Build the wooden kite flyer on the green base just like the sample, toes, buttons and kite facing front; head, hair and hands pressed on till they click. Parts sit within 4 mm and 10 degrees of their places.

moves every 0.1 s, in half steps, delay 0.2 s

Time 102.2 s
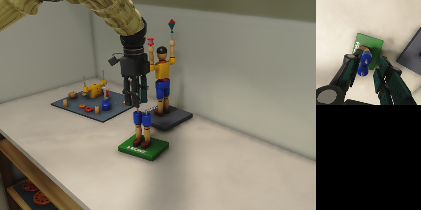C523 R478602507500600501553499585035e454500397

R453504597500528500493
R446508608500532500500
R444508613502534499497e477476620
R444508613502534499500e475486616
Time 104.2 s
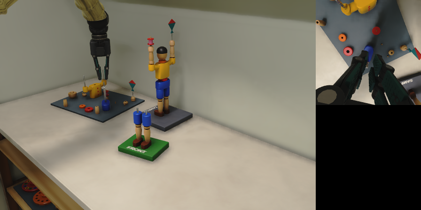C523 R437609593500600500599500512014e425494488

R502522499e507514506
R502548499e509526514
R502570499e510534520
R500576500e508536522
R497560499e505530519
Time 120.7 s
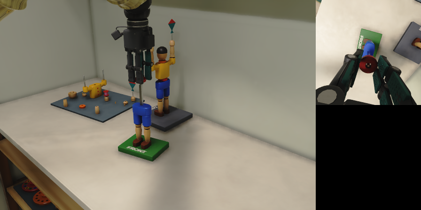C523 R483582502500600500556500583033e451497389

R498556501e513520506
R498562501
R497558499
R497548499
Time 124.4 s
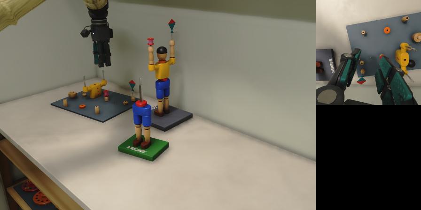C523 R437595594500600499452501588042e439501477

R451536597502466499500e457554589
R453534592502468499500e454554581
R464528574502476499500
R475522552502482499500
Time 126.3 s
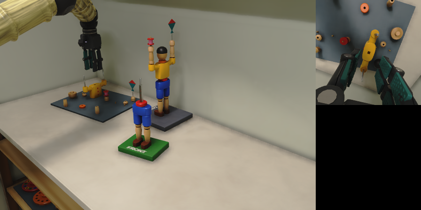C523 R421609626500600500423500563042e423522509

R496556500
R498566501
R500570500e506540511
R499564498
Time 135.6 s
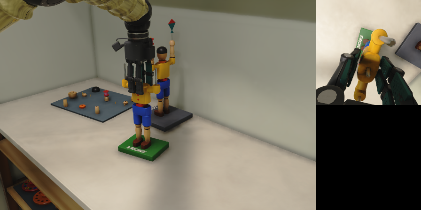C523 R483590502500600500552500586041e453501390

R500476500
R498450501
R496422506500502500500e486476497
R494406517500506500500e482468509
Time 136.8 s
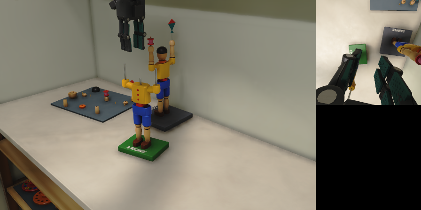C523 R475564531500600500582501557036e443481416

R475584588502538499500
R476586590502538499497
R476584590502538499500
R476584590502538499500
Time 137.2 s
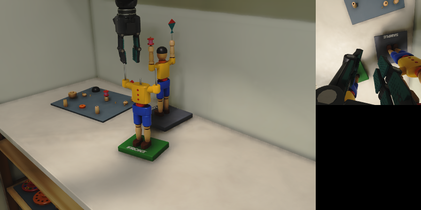C523 R470582552500600499596501530033e441482441

R475584588502538499500e482540605
R477584588502538499497e481546603
R478584589502538499500e479552602
R477584588501538497500e473556600
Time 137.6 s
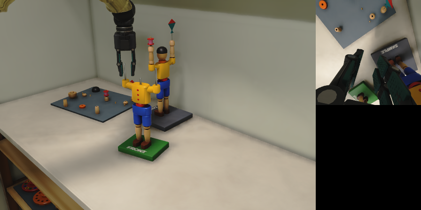C523 R465600573499600499600501501030e437489466

R477584586501538497500
R478582579502534499500
R486584559504526499500
R493582537504516499500
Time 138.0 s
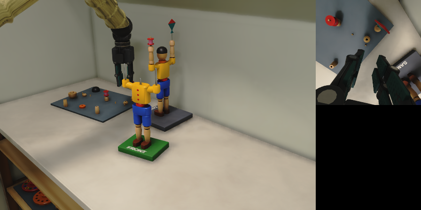C523 R460619592499600499596500472029e431501489

R497562516502508499500
R501540504
R501520497
R501508497
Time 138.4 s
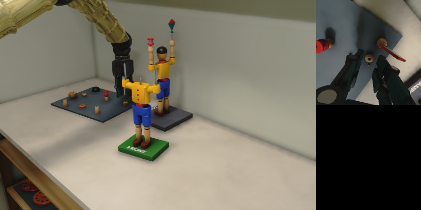C523 R458634600499600499593500462029e428514501

hold
hold
R500500500
hold
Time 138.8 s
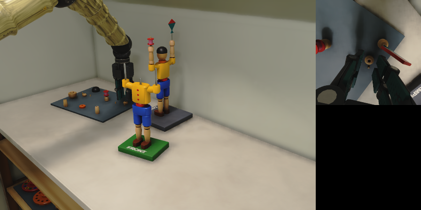C523 R458636600500600500593500462029e428515502

hold
hold
R500500500
R501500497
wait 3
R499510503
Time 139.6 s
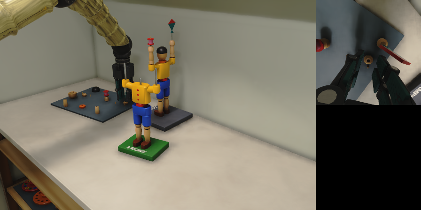C523 R458636599500600500593500462029e428515502

R499520503
R501524502
R500520500e505514502
R500512500e506510500
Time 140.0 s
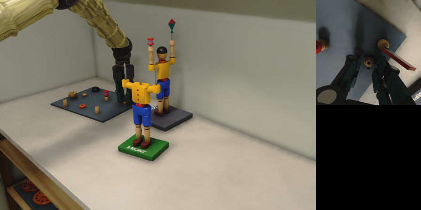C523 R458639600500600500593500462029e428517502

R500506500e503506501
Re500502500
hold
hold
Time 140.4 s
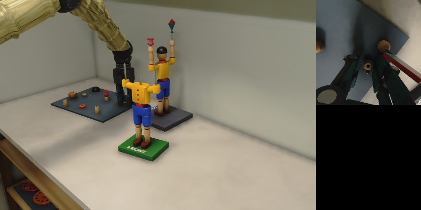C523 R458642600500600500593500462029e429519503

hold
R500500500500500500481
hold
hold
hold
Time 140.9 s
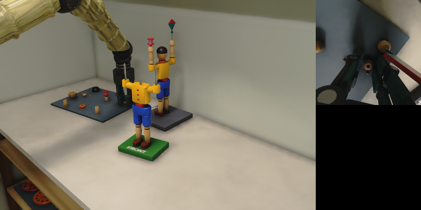C523 R458642600500600500593500462021e429519503

R498496501
R498484501
R499464498
R503440490
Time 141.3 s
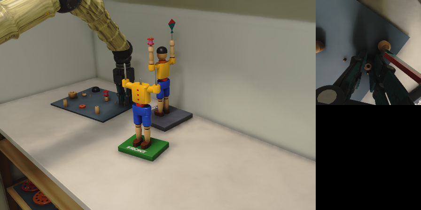C523 R458641600500600500593500462017e429519503

R507420478
R515410456
R523406436500498500500e518428429
R528406426e521430419
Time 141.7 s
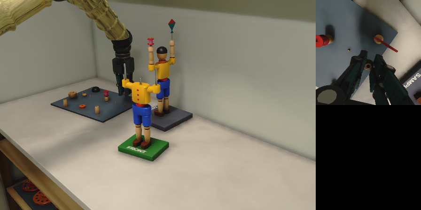C523 R460627596500600501593500462017e428510498

R527406424498498501500e516434417
R527406424
R526404422498498501500
R528404421498498501500
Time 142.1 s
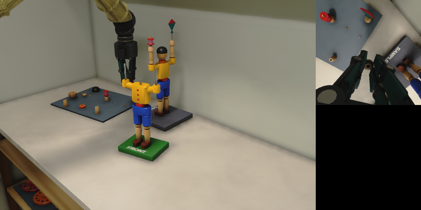C523 R465606580500600501593500464017e432494481

R528404421498498501500
R528404421498496501500e505456411
R526406422e506462412
R528420421e503468418
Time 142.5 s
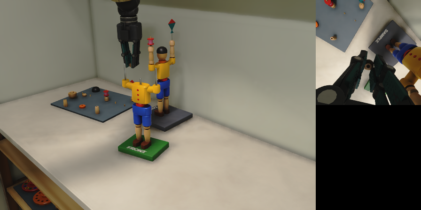C523 R472585562500600501594500465017e432481461

R530436420498498501500e503476422
R534458408498496501500e506484414
R538474392e511490404
R542480384498496501500e513496397
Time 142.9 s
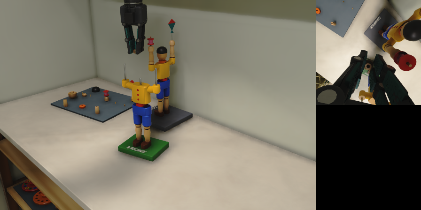C523 R478569545500600501594500467017e433473441

R543480381e510500396
R541480382497498499500e506504397
R540480385497496499500
R536482397
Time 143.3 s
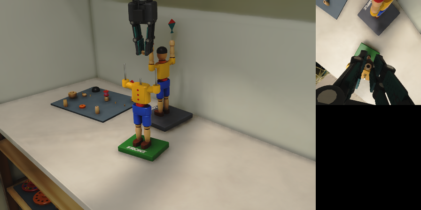C523 R487565519500600501595500469017e435472418

R530488416498498501500
R521496443
R513504465e503510473
R505512485e507510489
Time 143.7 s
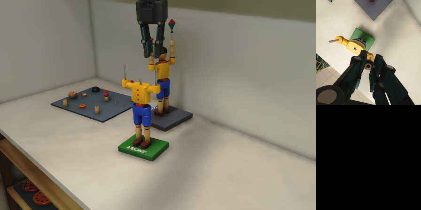C523 R494561498500600501596500472017e435474398

R500518496
R500514500
R498506501
hold
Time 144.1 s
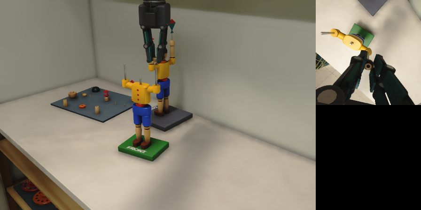C523 R496564495500600500596500472017e436476395

hold
hold
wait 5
R498506501
R496512501
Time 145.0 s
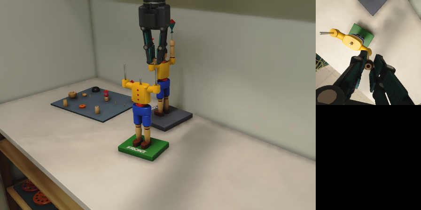C523 R495565495500600500596500471017e436476395

R498514501
R497514499
R497512499
R498512501
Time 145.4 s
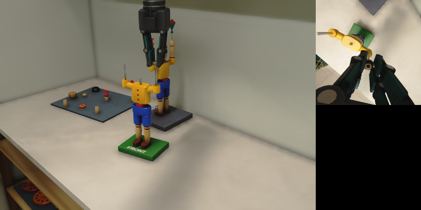C523 R495567495500600500596500471017e436476395

R498514501
R498516501
hold
hold
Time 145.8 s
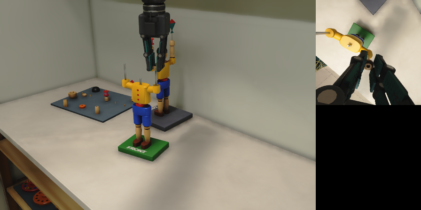C523 R495571494500600500596500471017e437477395

R498498501
hold
R498502501
R498516501
R498532501e511512502
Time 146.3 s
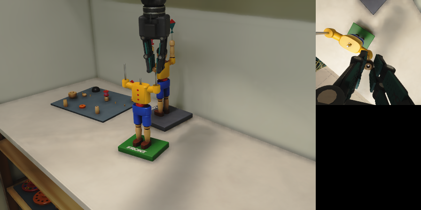C523 R495572495500600500596500471017e437477396

R498540501e514516503
R500538500e512514504
R500528500
R497516499
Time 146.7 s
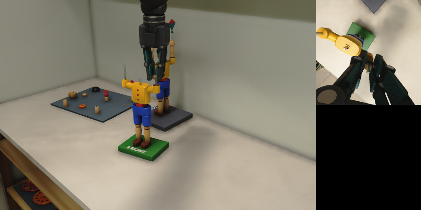C523 R495579495500600500596500472017e439479396

R496508500
R498502501500498500510
hold
hold
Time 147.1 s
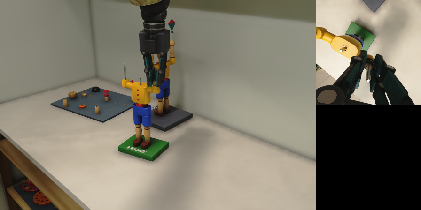C523 R495582494500600500596500472017e441480397

hold
hold
hold
R498476501
R498450501
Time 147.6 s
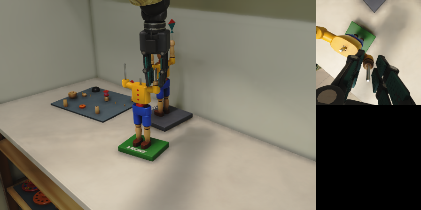C523 R495582495500600500596500472027e441481397

R496426501e482480492
R494416507500502500500e479478495
R483420523500506500500e476472511
R471434543498510501500e476468533
